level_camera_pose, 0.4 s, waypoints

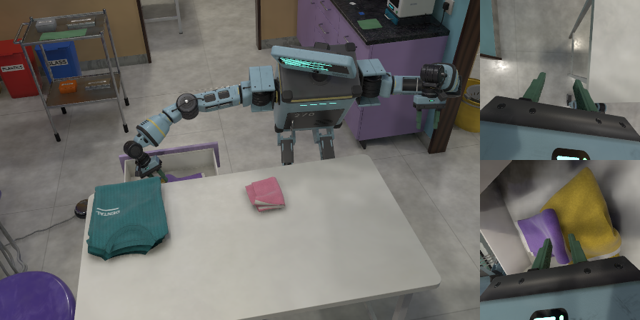R -426 1450 1554, 48 88 -6, -87 47 -13, 33. L 696 1144 1500, -1 93 -37, -100 0 3, 55. Base. Camera 2172, -3 65 76, 100 5 0
R394862639548588494413547487033 L674786625499593463400500503055 B500500500

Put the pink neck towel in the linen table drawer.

R396848638536593495407535487039
